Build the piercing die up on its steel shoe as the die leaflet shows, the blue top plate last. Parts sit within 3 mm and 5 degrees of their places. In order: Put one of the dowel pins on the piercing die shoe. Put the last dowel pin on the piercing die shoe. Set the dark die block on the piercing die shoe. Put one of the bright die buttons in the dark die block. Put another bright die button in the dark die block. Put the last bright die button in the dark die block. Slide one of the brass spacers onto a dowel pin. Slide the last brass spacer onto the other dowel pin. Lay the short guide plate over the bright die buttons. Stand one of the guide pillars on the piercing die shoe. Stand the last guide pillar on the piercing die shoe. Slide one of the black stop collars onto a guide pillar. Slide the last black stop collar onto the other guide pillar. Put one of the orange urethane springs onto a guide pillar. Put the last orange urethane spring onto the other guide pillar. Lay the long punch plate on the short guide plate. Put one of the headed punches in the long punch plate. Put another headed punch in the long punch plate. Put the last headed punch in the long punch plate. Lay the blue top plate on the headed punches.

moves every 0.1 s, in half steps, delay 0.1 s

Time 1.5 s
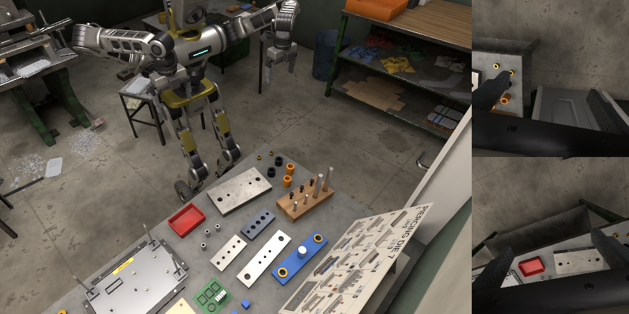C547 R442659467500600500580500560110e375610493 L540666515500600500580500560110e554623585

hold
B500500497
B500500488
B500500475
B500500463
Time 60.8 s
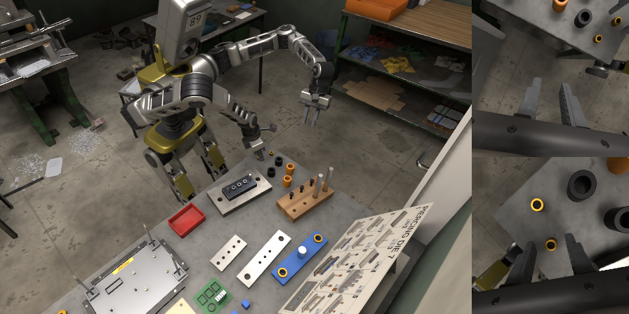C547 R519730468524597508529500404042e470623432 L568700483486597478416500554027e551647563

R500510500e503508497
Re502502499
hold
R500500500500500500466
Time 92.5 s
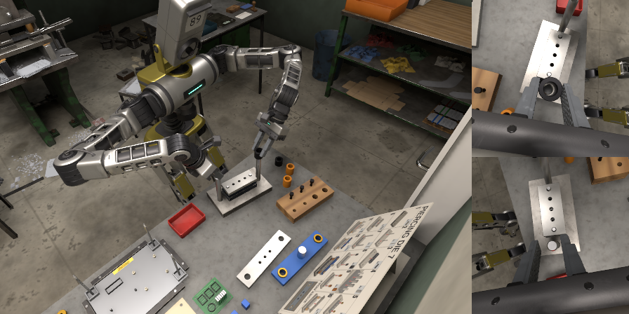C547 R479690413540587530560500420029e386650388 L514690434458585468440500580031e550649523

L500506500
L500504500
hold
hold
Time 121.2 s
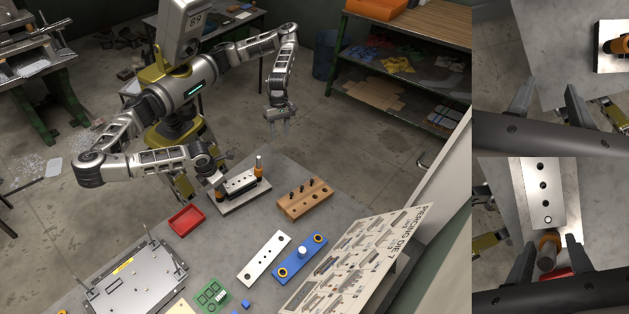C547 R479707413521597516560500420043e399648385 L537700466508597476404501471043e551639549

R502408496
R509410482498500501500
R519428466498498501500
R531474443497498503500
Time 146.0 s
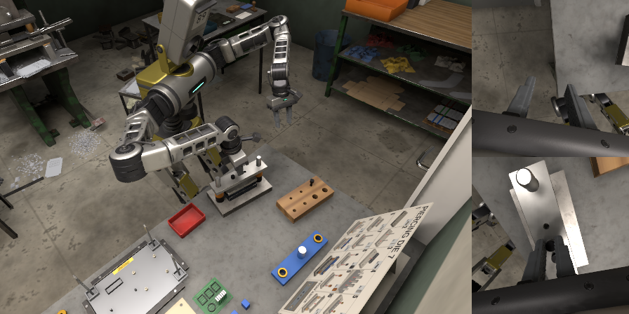C547 R497703424515598508545500411014e427641383 L543700483512597478410501456043e543639567

hold
hold
R500504500
R500508500
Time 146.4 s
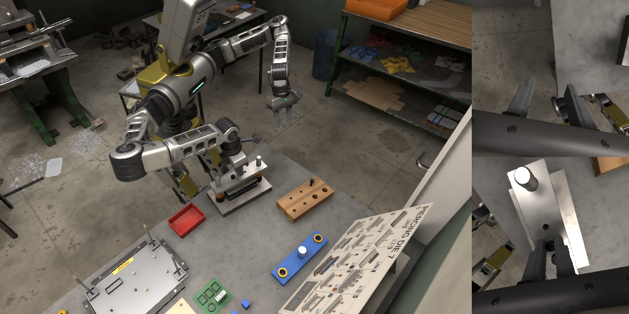C547 R497703424516598508545500411014e427641383 L543700483512597478410501456043e543639566

R500510500
R500508500500500500512
hold
hold
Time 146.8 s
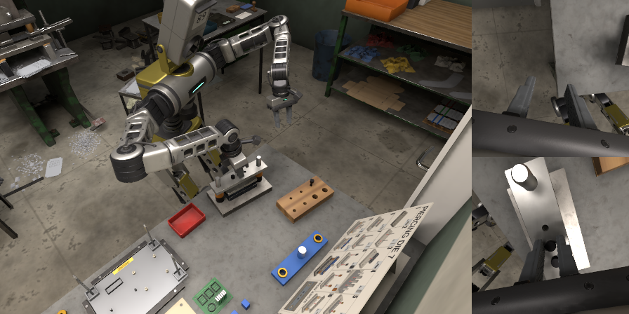C547 R497705424516598508545500411026e428642382 L543700483512597478410501456043e543639566

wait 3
R500496500
R500478500
R502454499
R507428499
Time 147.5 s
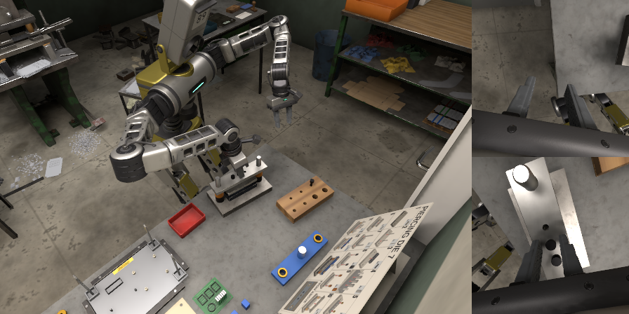C547 R497701424516598508545500411026e427640383 L543700483512597478410501456043e543639566

R517414502500502500513
R548438502500504500500e538464518
R579478502500506500500e569472523
R598512502500506500500
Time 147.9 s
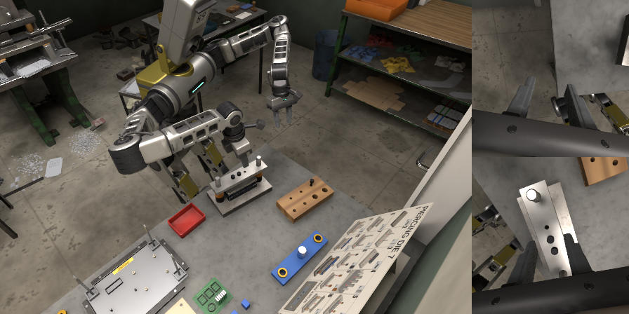C547 R505687424516598507543500410039e435634386 L543700483512597478410501456043e543639566

R599532501500508500500
R598540502500508500500
R598540502500508500500
R599540501499508498500
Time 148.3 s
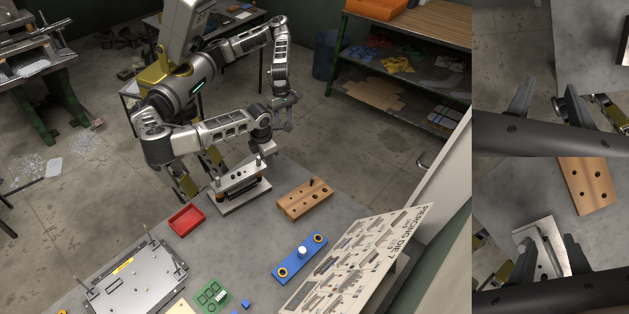C547 R526693424515599507538501408039e454636393 L543700483512597478410501456043e543639566

R599540501500506497500
R598540502500506497500
R598542502499508498500
R597544500499508498500
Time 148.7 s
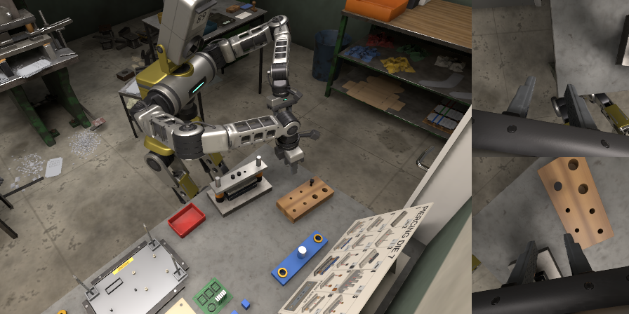C547 R547702425516599506533501406039e472643404 L543700483512597478410501456043e543639566

R591546500499506498500
R561546498499504498500
R528544500
R510528497
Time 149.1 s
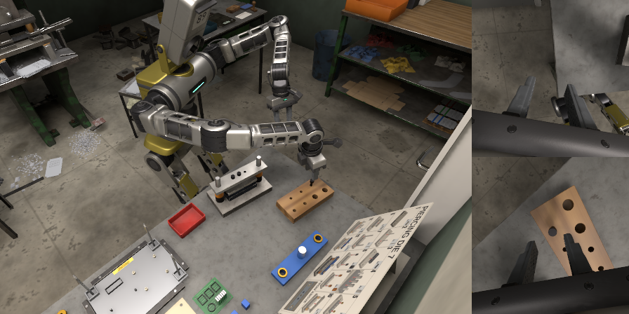C547 R563711425516599506530501404039e483652416 L543700483512597478410501456043e543639566

hold
hold
hold
R500516500
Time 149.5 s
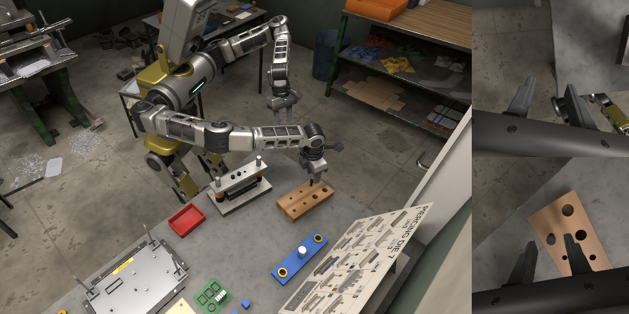C547 R564714425517598505530500404039e483653416 L543700483512597478410501456043e543639566

R503532500500502500500
R501530502
R501518502
R500508500
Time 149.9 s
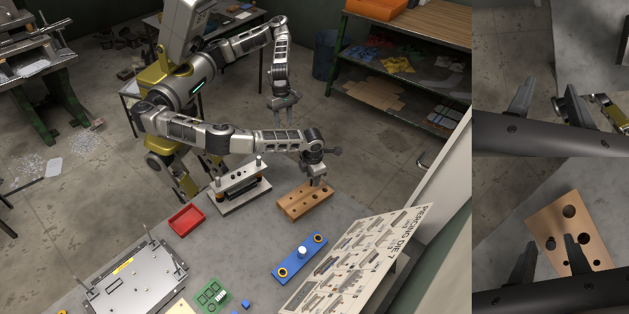C547 R564719425516599505529500404039e484656416 L543700483512597478410501456043e543639567

hold
hold
R500500500500500500468
hold
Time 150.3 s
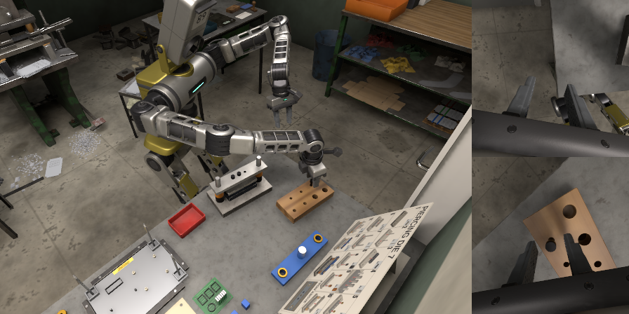C547 R564719425517599505529500404021e484656416 L543700483512597478410501456043e543639567

hold
hold
R500490500
R500474500
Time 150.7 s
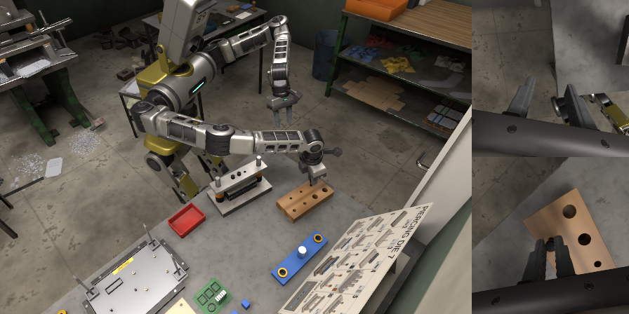C547 R564719425516599505529500404013e484655416 L543700483512597478410501456043e543639567

R500458500
R500448500
R492434499
R477420501e473446481
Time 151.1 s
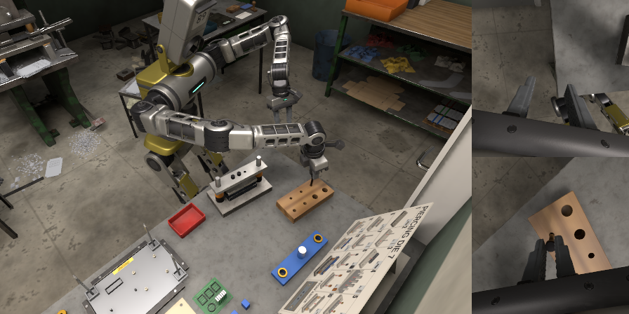C547 R564707425517598505529500404014e483650416 L543700483512597478410501456043e543639567

R452422501e455438459
R424442503500500500500
R406462503
R398476502
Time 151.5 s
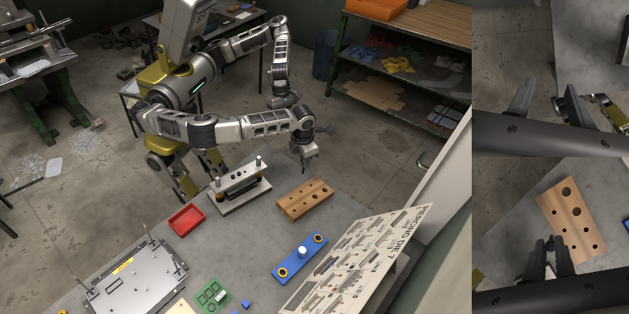C547 R549694425518598504529499404014e470638404 L543700483512597478410500456043e543639567

R394482505
R394484505
R396482503
R396482503e417484465
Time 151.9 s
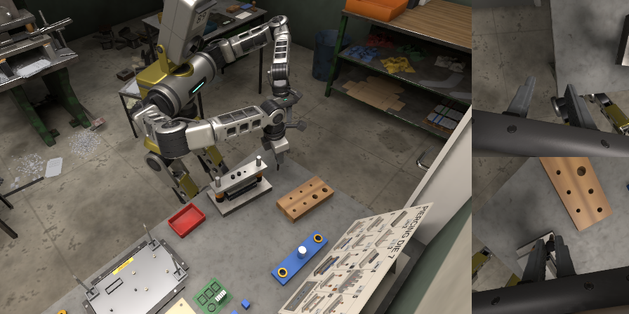C547 R526690426518598505529499404014e451633393 L543700483512597478410500456043e543639567

R397484505e416488471
R397484505e416496474
R414498504
R450522503
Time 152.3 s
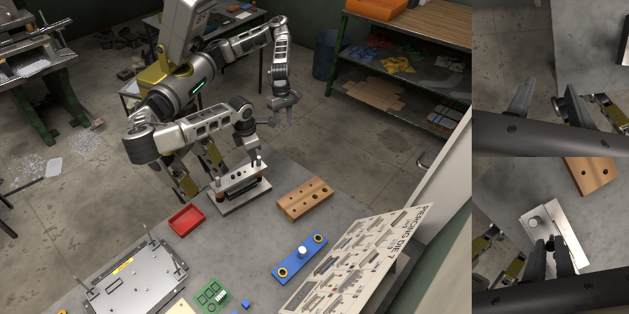C547 R505687427518598505529499404014e434632387 L543700483512597478410501456043e543639567

R480528501
R494516499
hold
hold
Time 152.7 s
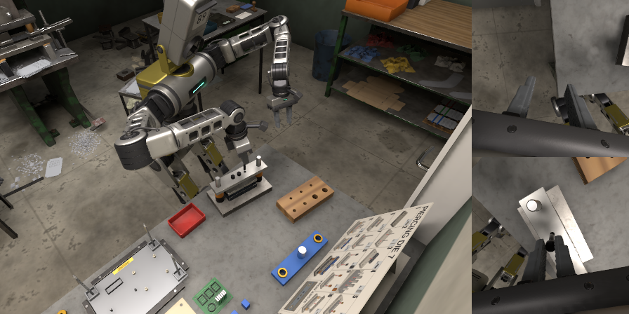C547 R502691427517598505529500404014e432634386 L543700483512597478410501456043e543639567

hold
R502506499
R502510499
R502510499
R500510500
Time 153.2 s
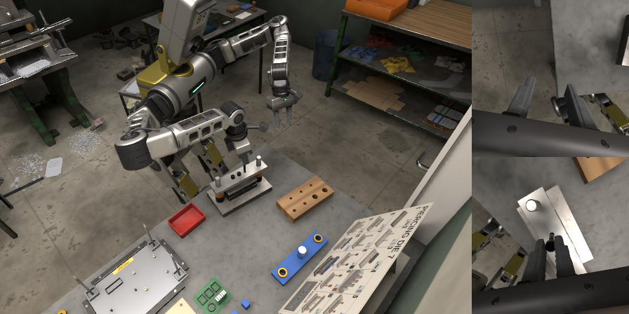C547 R503692427517598505529500404014e433634386 L543700483512597478410501456043e543639567

R500510500
R500508500
R500504500
hold
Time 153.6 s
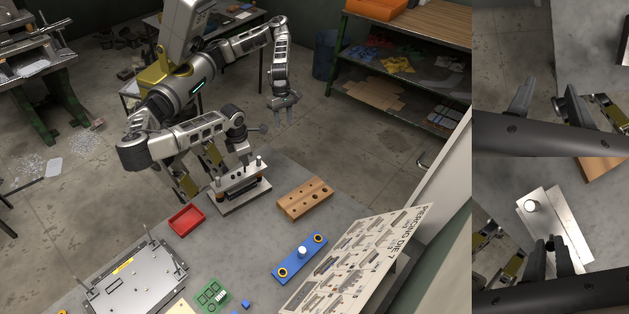C547 R503694427517598505529500404014e433635385 L543700483512597478410501456043e543639567

R500500500
hold
R500502500
R500514500
R500528500
R500534500
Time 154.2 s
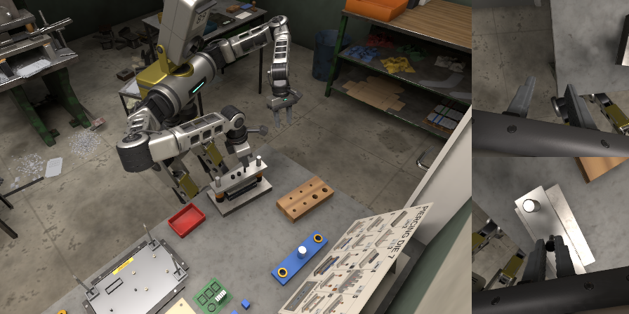C547 R503697427517598505529500404014e433636385 L543700483512597478410501456043e543639567

R500534500
R500524500
R500514500
R500506500
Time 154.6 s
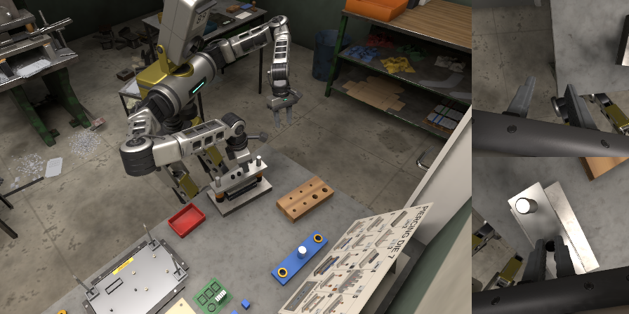C547 R503703427517598505529500404014e434639384 L543700483512597478410501456043e543639567

hold
hold
hold
R500504500
R500508500
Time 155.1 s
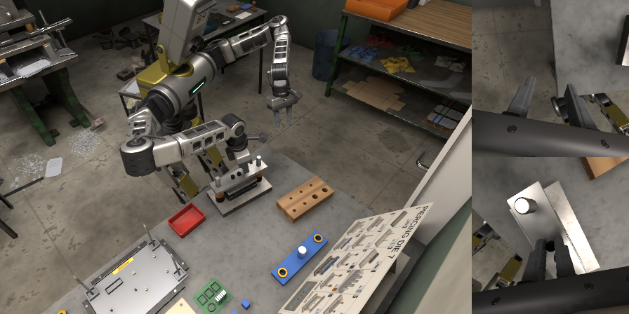C547 R503703427517598505529500404014e434639384 L543700483512597478410501456043e543639567

R500508500
R500506500500500500512
R500504500
hold
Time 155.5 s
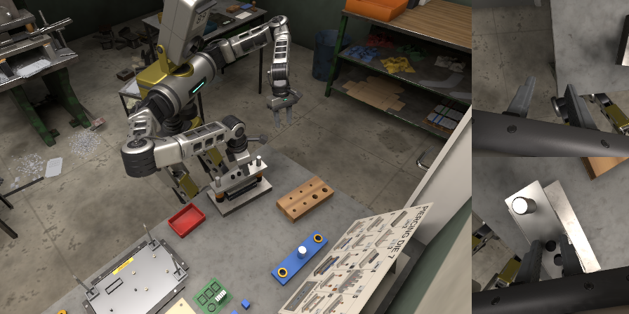C547 R503705427517598505529500404026e434639384 L543700483512597478410501456043e543639567

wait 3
R500496500
R502476496502502499500e495488504
R510458487500510497522e490480503
R526460460501530494500e490486503
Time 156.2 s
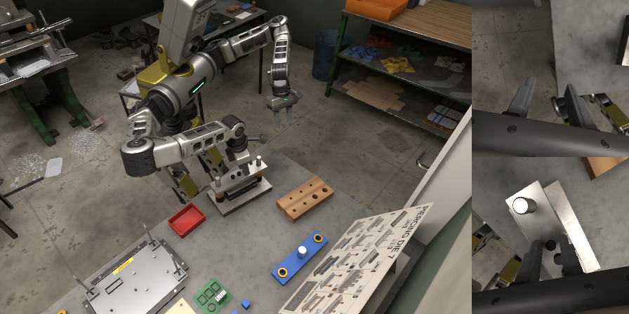C547 R503701426518598505527500404026e433637385 L543700483512597478410501456043e543639566

R544476434501548492500e492496499
R553500420501558489500e502504499
R553518417500560487500e510508499
R553526417498560488500e518510500
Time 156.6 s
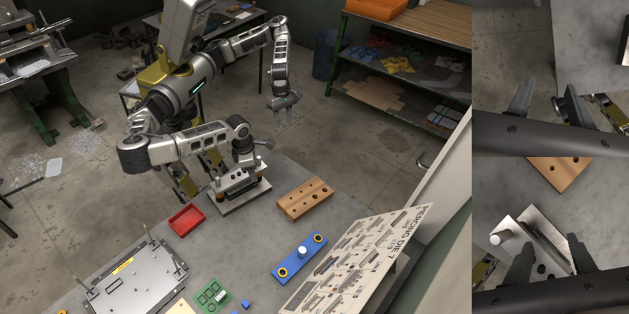C547 R512698412525597498491500400048e433637385 L543700483512597478410501456043e543639567

R555526415495560488500e527506504
R553528414495562488500
R552526412494562490500
R550526414491560489500
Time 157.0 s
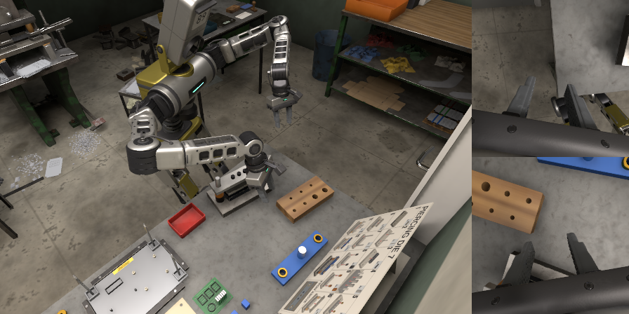C547 R524704393528594483447501415048e441639386 L543700483512597478410501456043e543639567

R550526414490560491500
R549526415490562491500
R548526413489562493500
R546526415488560495500
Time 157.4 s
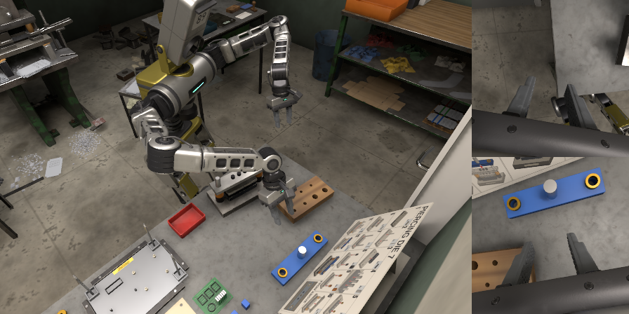C547 R535709374522591465415500447048e455643391 L543700483512597478410501456043e543639566

R544524422488556495500
R536520436489546496500
R526514453492534499500
R514508476494520499500
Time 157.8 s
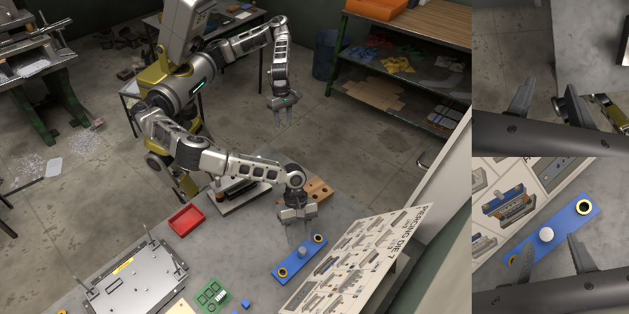C547 R543714359508587452401500483048e471652400 L543700483512597478410501456043e543639566

R505504493
hold
hold
R501518502500498500500
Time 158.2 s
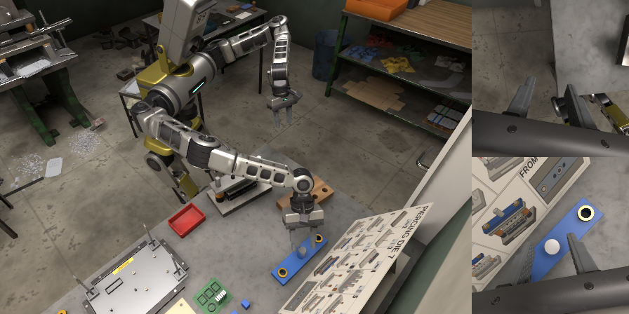C547 R544714357506587450401500489048e472654402 L543700483512597478410501456043e543639566

R501534502
R501542502
R501540502
R500530500
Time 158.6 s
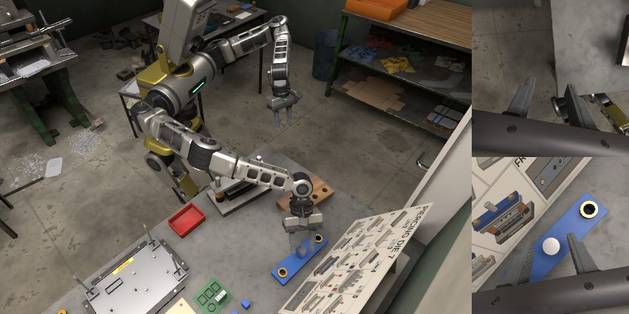C547 R544721357506587451401500488048e473658402 L543700483512597478410501456043e543639567

R500518500
hold
hold
R500500500
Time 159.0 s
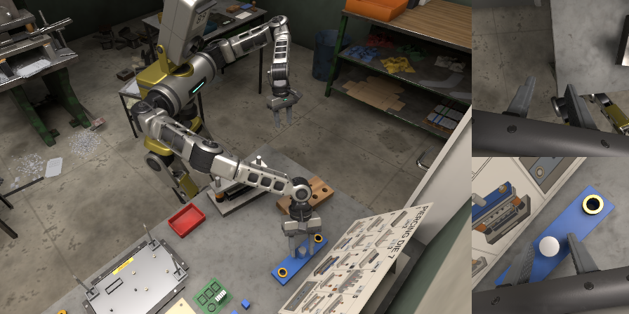C547 R544725357506587450401500488048e474659403 L543700483512597478410501456043e543639567

R500500500500500500464
hold
hold
hold
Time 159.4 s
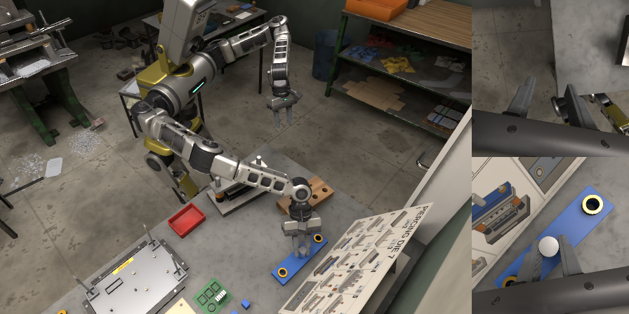C547 R544725357506587450401500488024e474659403 L543700483512597478410501456043e543639567

R500488503
R495468507
R485444523
R466424544497504497500e459420472
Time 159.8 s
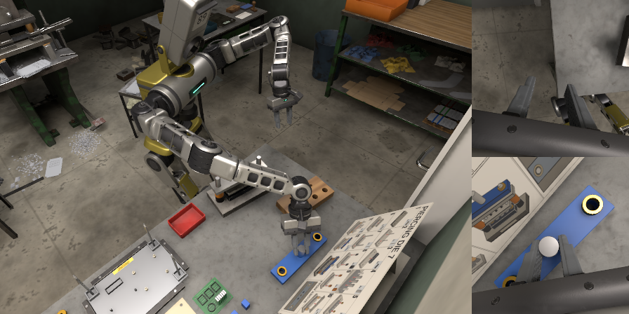C547 R543721359505587451401499488024e471655400 L543700482511597478410500456043e543639567

R453416568497506497500e450416471
R445424575500506500500e450430477
R448432575500504500500e454438486
R446438573497504500500
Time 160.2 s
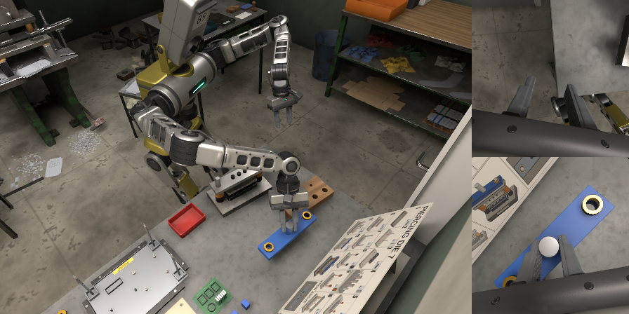C547 R532708374504587451400500492024e460640395 L543700483511597478410500456043e543639567

R446436576497506500500
R446436576499506498500
R446438576499504498500
R446438576499504498500
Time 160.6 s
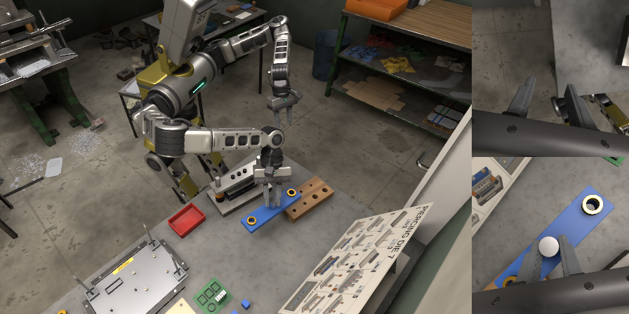C547 R520697390502587451400500495024e452631394 L543700483511597478410500456043e543639567

R448438578497506500500e478458511
R448436578497506500500e482458515
R448438578499504498500e481458518
R446438576499504498500e483460520
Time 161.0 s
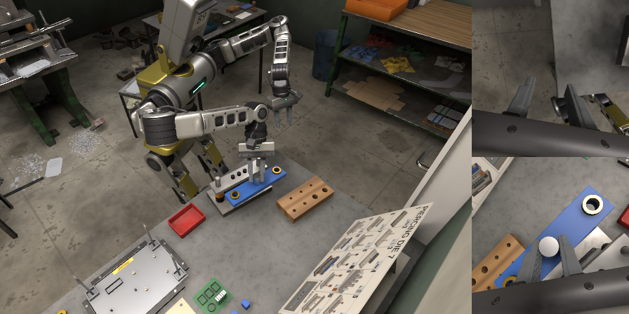C547 R507685409500587451400500500024e448622397 L543700483511597478410500456043e543639567

R446448576497506500500e488464520
R448466575e497468521
R459492560500504500500e504480517
R479516531e510496509
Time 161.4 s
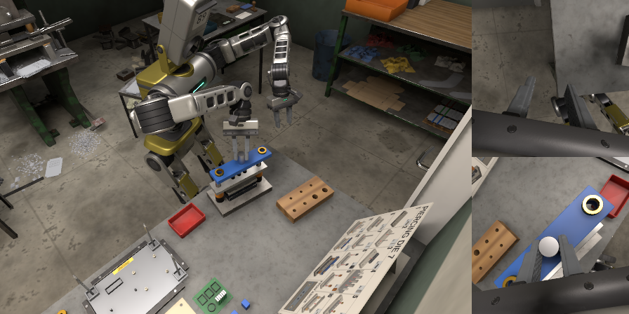C547 R497681421499587451400500503024e447617400 L543700483512597478410501456043e543639567

R495522509e513506503
R500510503e510504502
R501494504e504498505
Re501496504
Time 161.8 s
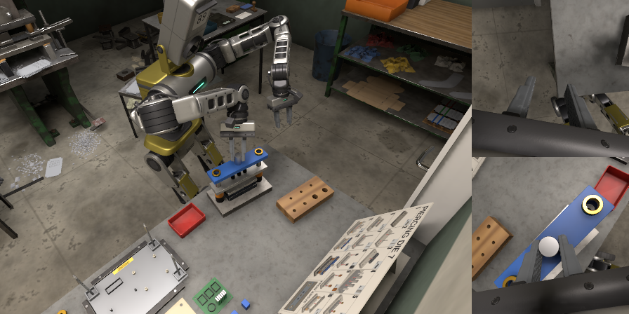C547 R496685422498587451400500503024e448618400 L543700483512597478410501456043e543639566

R500490503497500500500
hold
hold
R501496504
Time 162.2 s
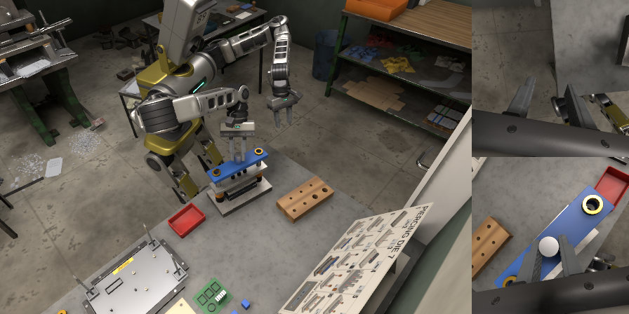C547 R496685422498587450400500503024e448618400 L543700483512597478410501456043e543639566

R501502504497498500500
R501504504
R500502503
R500500503
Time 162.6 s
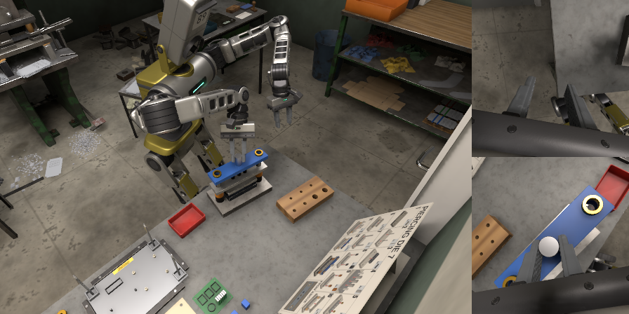C547 R497688423499586450400500502024e450619400 L543700483512597478410501456043e543639566

R500500503
R500498503
hold
hold
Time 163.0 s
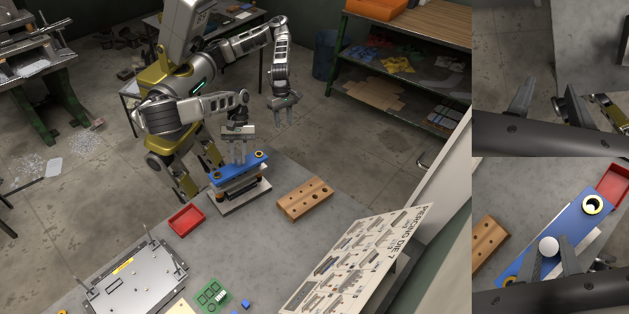C547 R497689423499586450400500503024e450619400 L543700483512597478410501456043e543639567

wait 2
R498508501
R498524501
R498524501
R500518500500500500511
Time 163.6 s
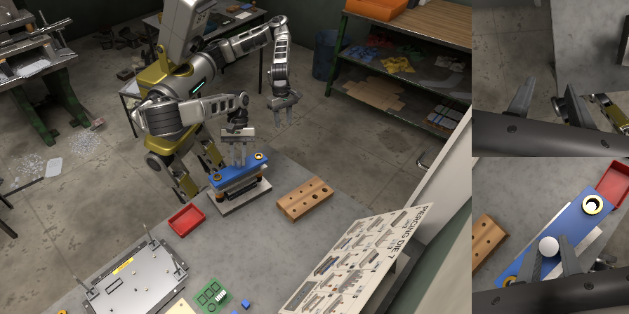C547 R497693422499587450400500503024e452621400 L543700483512597478410501456043e543639567

R498508501
hold
hold
hold
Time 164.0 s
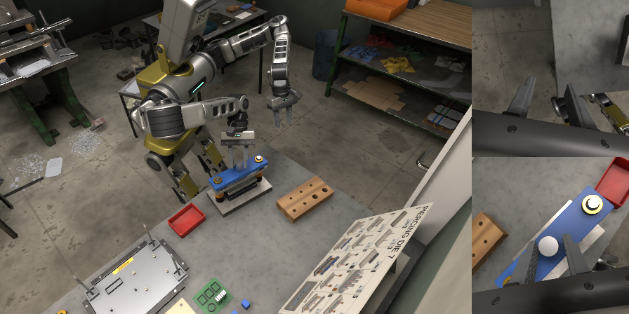C547 R497695422499586450400500503035e452622400 L543700483512597478410501456043e543639567

hold
R500498500
R500478500
R498452501
R494424502e469466510
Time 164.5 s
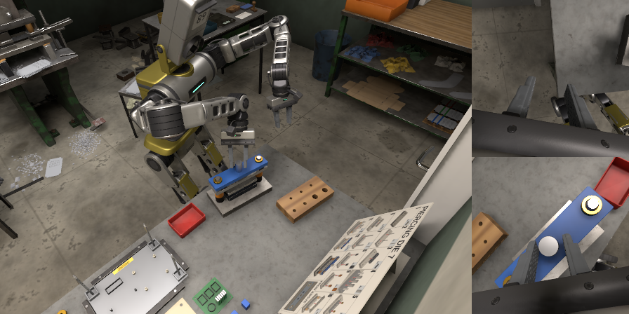C547 R497692422499587450400500503035e451620400 L543700483512597478410501456043e543639567

R484412506500500500540
R454432517500500500540
R428462526498500501536e451468507
R430488525e455466514
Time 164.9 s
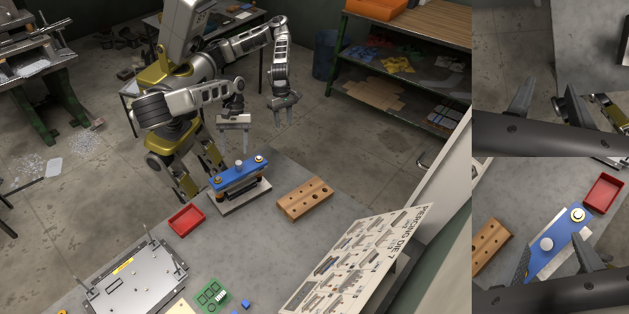C547 R490676425499587450400500502080e441612401 L543700483512597478410501456043e543639567

R446504519e469478510
R471508509501502502500e487492503
hold
hold
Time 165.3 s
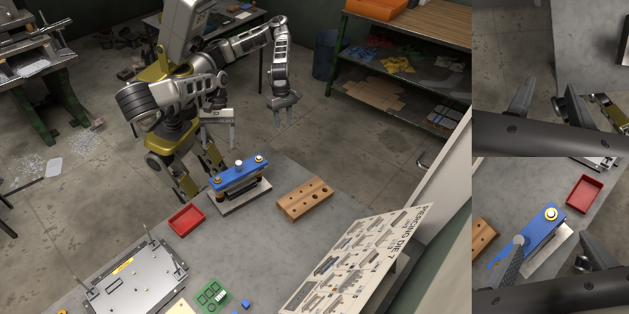C547 R480676428499586450400500503080e436609403 L543700483512597478410501456043e543639567

hold
hold
hold
hold
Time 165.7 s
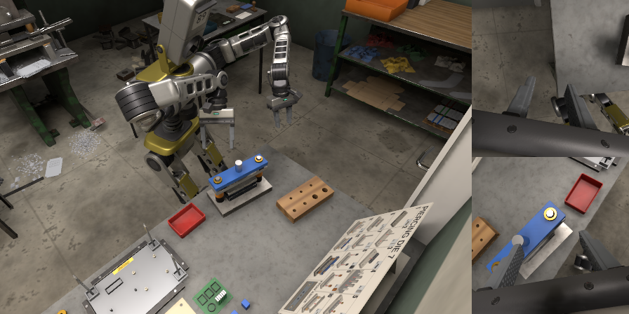C547 R480676428498586450400500503080e437609403 L543700483512597478410501456043e543639567

hold
hold
hold
hold
